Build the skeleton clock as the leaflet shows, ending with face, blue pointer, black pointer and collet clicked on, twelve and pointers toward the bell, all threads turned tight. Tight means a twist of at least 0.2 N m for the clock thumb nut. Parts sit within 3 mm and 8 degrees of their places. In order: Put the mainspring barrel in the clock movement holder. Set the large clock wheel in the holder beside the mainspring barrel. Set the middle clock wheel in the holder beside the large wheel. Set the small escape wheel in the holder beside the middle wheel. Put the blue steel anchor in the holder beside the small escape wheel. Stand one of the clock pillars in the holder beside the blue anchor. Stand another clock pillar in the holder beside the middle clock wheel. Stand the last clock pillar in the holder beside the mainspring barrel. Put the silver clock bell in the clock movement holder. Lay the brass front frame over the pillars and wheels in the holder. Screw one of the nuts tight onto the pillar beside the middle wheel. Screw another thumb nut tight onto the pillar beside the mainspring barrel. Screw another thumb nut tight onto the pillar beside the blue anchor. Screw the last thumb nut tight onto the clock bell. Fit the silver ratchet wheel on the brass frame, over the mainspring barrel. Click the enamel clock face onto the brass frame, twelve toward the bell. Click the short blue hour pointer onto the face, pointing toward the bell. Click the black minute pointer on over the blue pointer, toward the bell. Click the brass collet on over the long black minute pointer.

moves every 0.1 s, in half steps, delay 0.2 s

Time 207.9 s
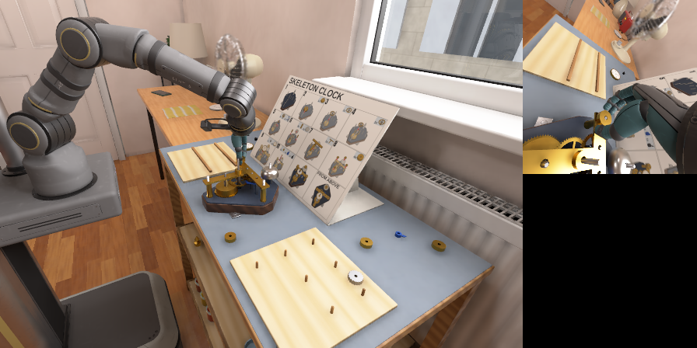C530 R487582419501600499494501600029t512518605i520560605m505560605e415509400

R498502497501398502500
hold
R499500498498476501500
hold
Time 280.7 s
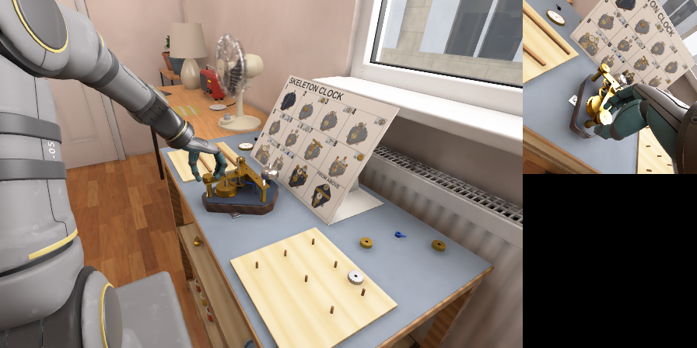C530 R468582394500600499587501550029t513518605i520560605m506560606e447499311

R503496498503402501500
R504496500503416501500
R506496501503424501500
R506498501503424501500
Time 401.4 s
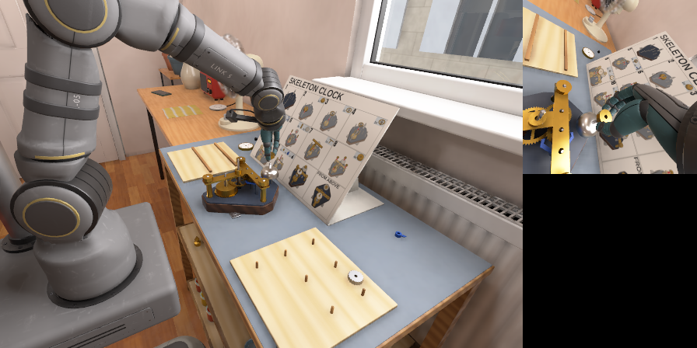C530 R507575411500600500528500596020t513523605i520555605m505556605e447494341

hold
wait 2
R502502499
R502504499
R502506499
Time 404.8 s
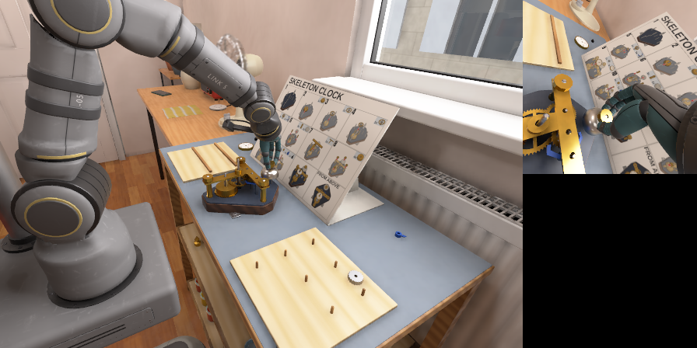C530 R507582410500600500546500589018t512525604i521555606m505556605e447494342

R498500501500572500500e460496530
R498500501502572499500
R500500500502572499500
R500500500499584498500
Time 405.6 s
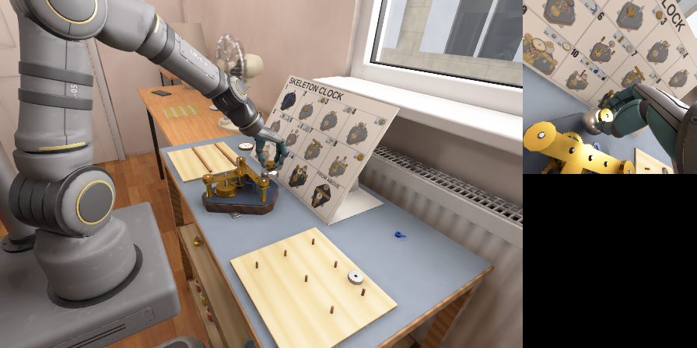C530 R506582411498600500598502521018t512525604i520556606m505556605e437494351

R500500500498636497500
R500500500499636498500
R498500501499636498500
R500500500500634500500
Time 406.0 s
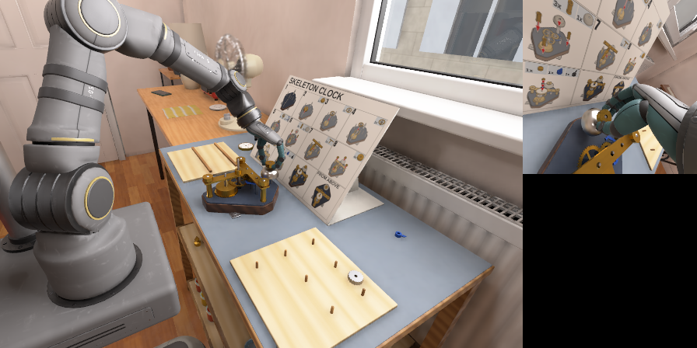C530 R507581411500600501585500447018t513524605i520555606m505555605e436500366

R500500500498634501500
R500500500499610503500
R499500498499570503500
R499500498
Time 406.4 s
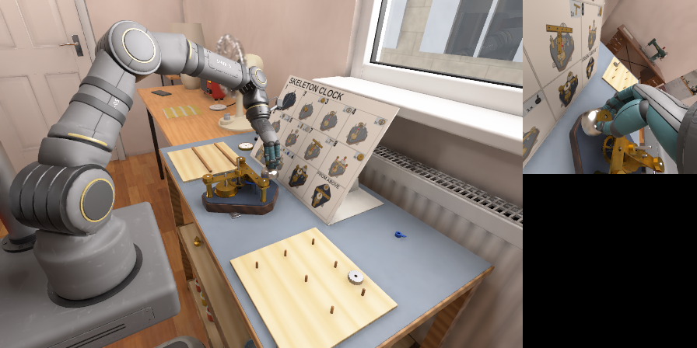C530 R507581411501600500525500403018t513524605i520555606m505555605e442512381

hold
hold
hold
R501498497500498500500t501509497i499494498m500498499
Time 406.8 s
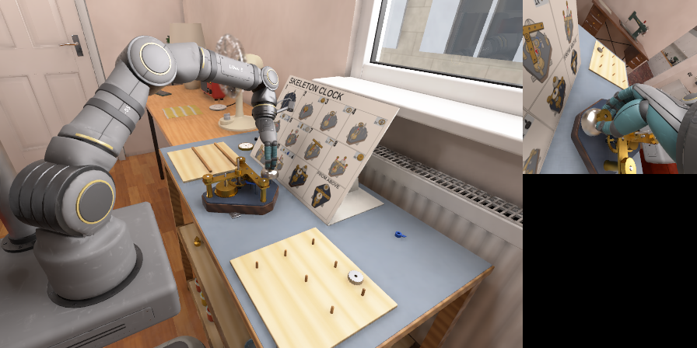C530 R506582411500600500504500400018t514524605i520555606m505554605e447518384

R502498499500496500500t500503500i500498500m500499500
R502498499500494500500t500499500i500501500m500501500
R502498499500490500500t500499500i500501500m500502500
R502498499500474500500t500498500i500502500m500502500
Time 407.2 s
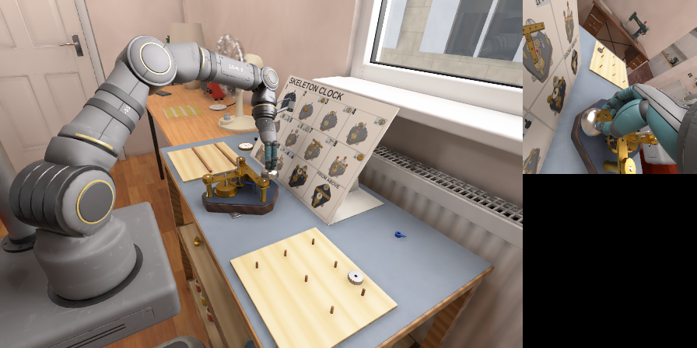C530 R507581411500600500505500400019t513523605i520556606m505555605e447518384

R502498499500450500500t500498500i500502500m500503500
R501498497500416500500t500495500i500505500m500505500
R501498497500390500500t500496500i500503500
R499498498500372500500m500502500
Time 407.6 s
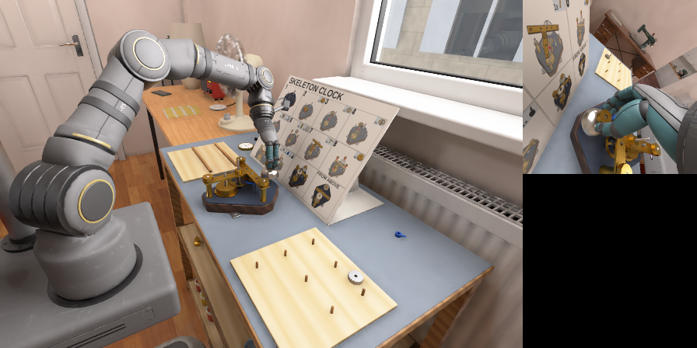C530 R507581411500600500523500403024t513521605i520558606m505558605e445516383

R500498500500364500500t500500499i500500499
R498500501500362500500i500499499
R498500501500360500500
R497500499500360500500
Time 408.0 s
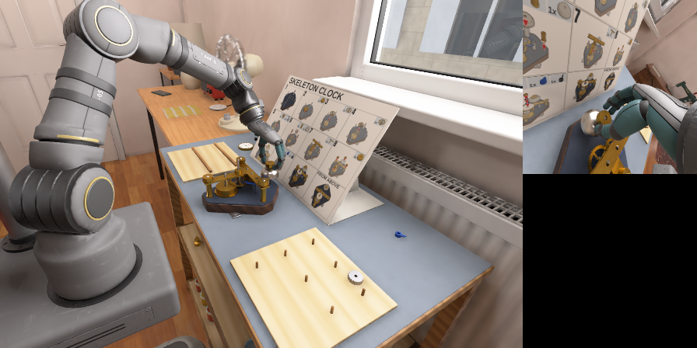C530 R507581411500600500581500441030t513518605i520561605m505560605e437504372

R497500499500364500500t499500500
R499500498500382500500
R499498498502402499500
R502498499503418501500
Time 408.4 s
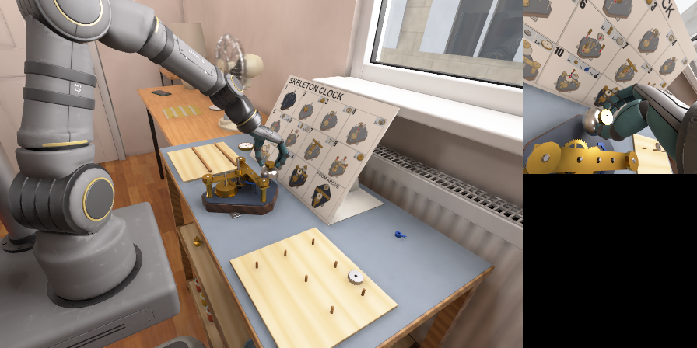C530 R506582411499600499599501516029t513519604i520560605m505560605e436495356

R503498498503424501500e527496460
R505496497502428499500
R507496496502428499500
R504496500502428499500e541504472
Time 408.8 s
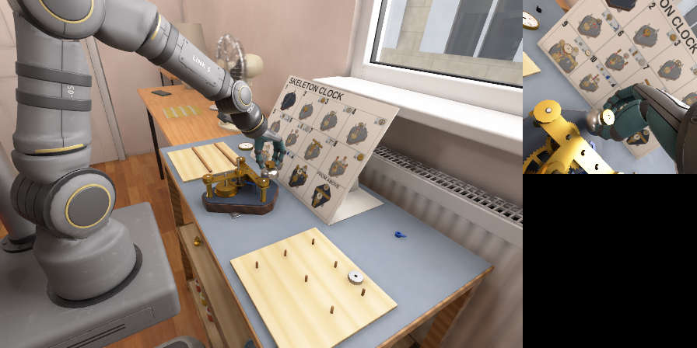C530 R506582411499600499580501560029t512519604i520560605m505560605e438493348

R504498502503420501500
R504496502503398501500
R502496503504378502500
R502494503504366502500
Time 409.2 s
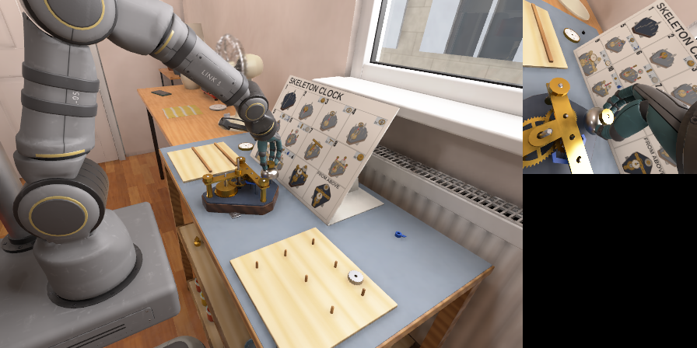C530 R506582410500600498548502588029t512519604i520560605m505560605e445494343

R503496501504362502500
R502498499503362501500
R502500496501362502500
R502502496499362503500
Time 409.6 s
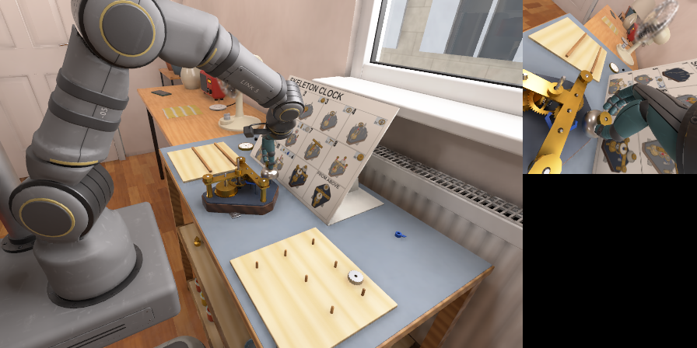C530 R506581411501600500476501597029t512519604i520560605m505560605e459499342

R502502496498360501500
R502502496498362501500
R502502496498362501500
R501502497497362499500
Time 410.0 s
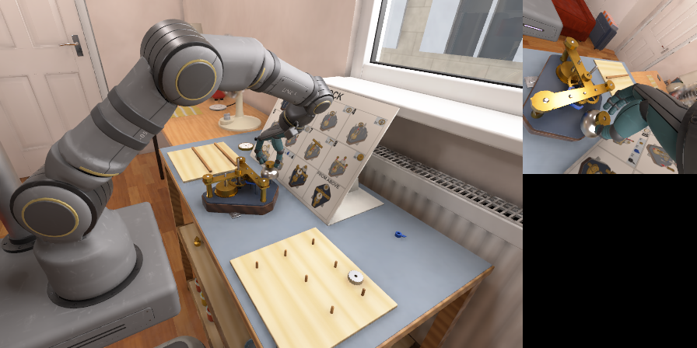C530 R507581411501600501414500551029t512518604i520560605m505560605e474512347

R501502497496382500500
R499502498496424500500
R499500498496462500500
hold
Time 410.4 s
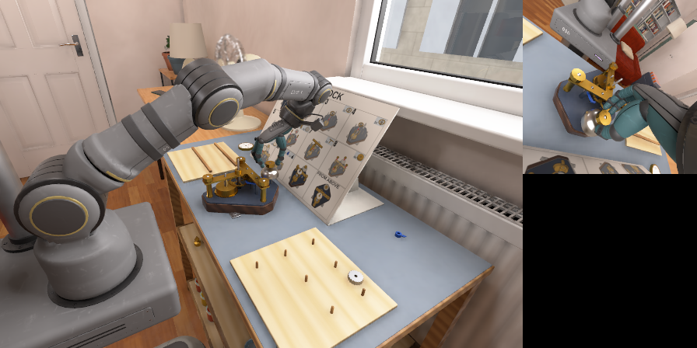C530 R507581411500600501402500481029t512518604i520560605m505560605e480525360

hold
hold
R502500499500502500500t500501500i500499500m500498500
R502500499500504500500t500504500i500496500m500495500
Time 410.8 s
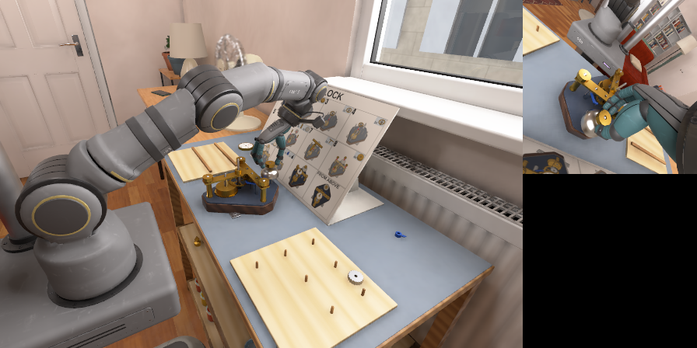C530 R507581411500600500404500471029t512518604i520560605m505560605e479528363

R502500499500506500500
R501500497500506500500t500504500i500496500m500495500
R499500498500506500500t500499500i500496500m500495500
R499500498500510500500i500496500m500495500
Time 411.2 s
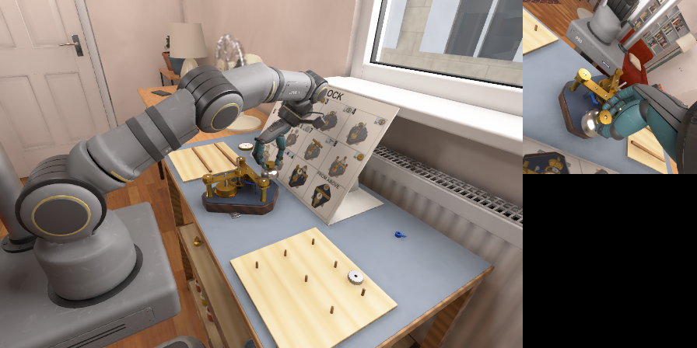C530 R507581411500600500404500473023t512521604i520557605m505556605e480528363

R500500500500528500500i500498500m500501500
R502500499500552500500t501505499i499500500m500499499
R502500499500584500500t501509498i499498499m500497498
R502498499500608500500t501510498i499497499m500495498
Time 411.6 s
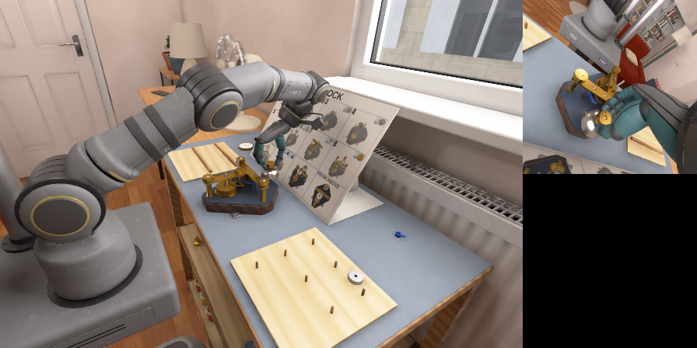C530 R506581411500600500402500482022t512520604i520554605m505554606e480527362

R501498497500626500500t501510498i499495498
R501496497500634500500t502510498
R498496497502636499500m500496499
R498498497503638501500t503510498i500496499
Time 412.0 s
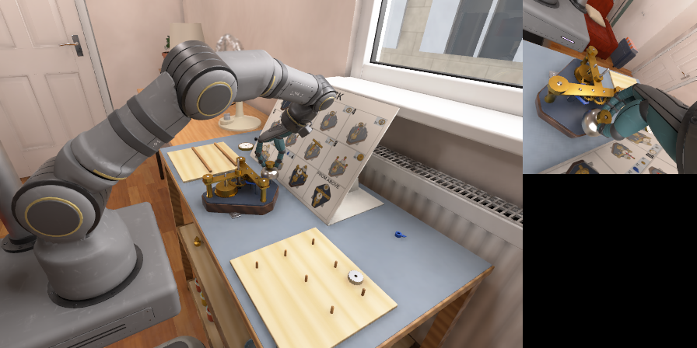C530 R507582411500600499409501541018t511522604i520554605m506553605e478518352

R498498497503638501500
R498498497501638502500
R498498497500636500500
R498498497500634500500t505511497
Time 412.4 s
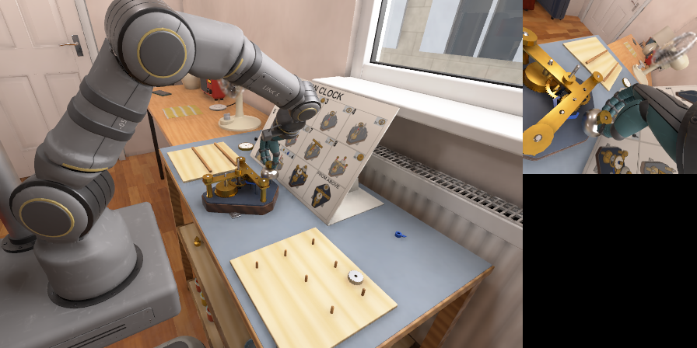C530 R507582411500600500464500593018t510522604i520553605m506553605e467504342

R498498497500620500500
R498498497502606499500
R496498498502592499500t505509498m499494498
R496498500502584499500
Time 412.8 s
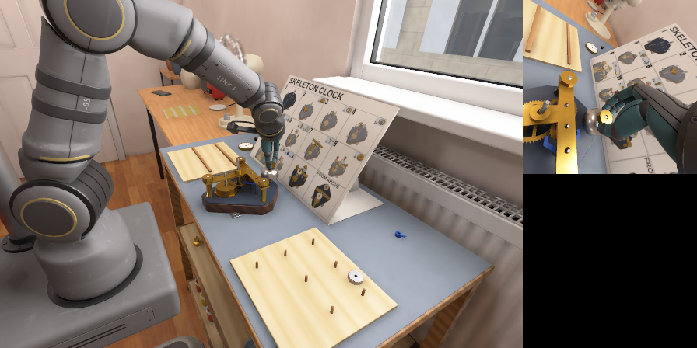C530 R507582411500600499535501594018t511524604i520554605m506554605e451495341

R497498502502576499500e452494529
R497498502502574499500
R497498502500574500500
R497498502499586498500e470506542
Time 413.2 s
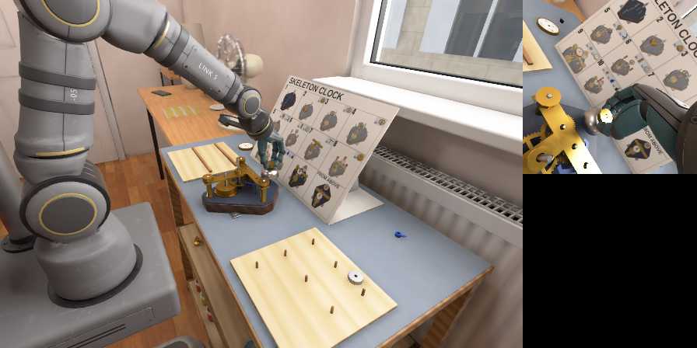C530 R507582410499600500574501567018t512524604i520555605m505554605e442493345

R499498503499598498500i499493498
R499496503498612497500
R499496503500624496500
R499496503498632497500
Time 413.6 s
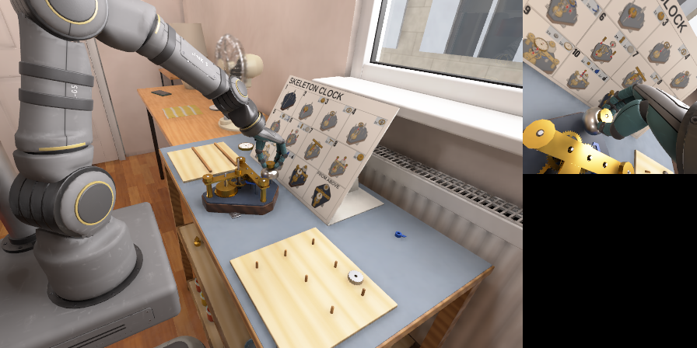C530 R507582410498600500597502524018t512525604i520556605m505554605e437494351

R499496503498636497500
R499496503496636498500
R499498503497636499500
R499498503499636498500
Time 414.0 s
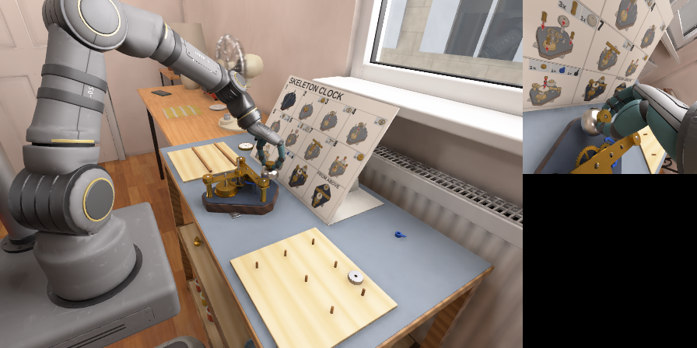C530 R507582410499600501588501452018t512523604i520554605m505553605e437499365

R499498503500636500500
R499498503498608501500
R501498502498566501500
hold
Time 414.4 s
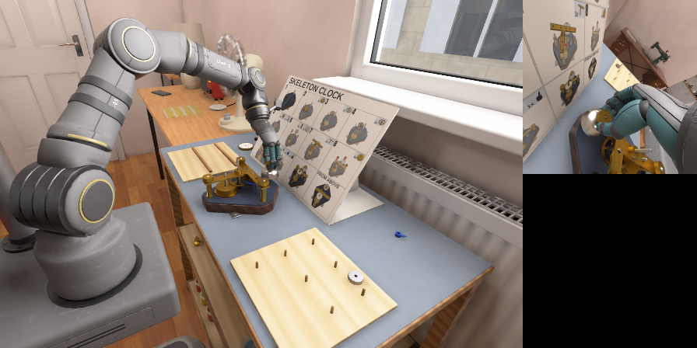C530 R507582411500600501529501404018t512523604i520554605m505553605e442511379

R500496500
hold
hold
R502498499500498500500t502507498i499496499m500497498
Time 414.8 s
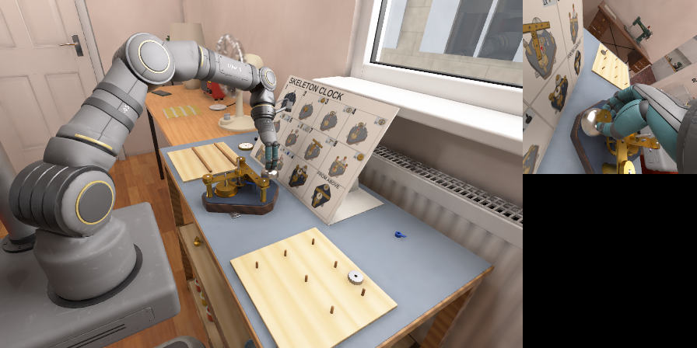C530 R506582411500600500510500400018t512523604i520554605m505553605e447517383

R502498499500496500500t500502500i500499500m500499500
R502496499500496500500t500499500i500501500m500501500
R502496499500490500500t500499500i500501500m500501500
R500498500500472500500t500498500i500502500m500502500
